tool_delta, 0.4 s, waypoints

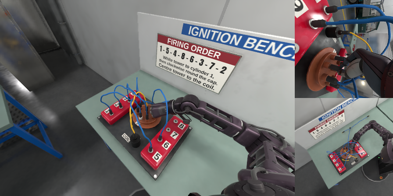R 35 470 360, -25 71 65, -92 3 -38, 0, tips 12 29 105, 16 47 106, 6 37 55, -8 33 50, -17 33 45. Base. Camera 1425, 0 71 70, 100 0 0

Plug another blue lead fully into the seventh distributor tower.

R512498512503502497499t505535481i505466478m500500499r499501499l500501498 B500500499
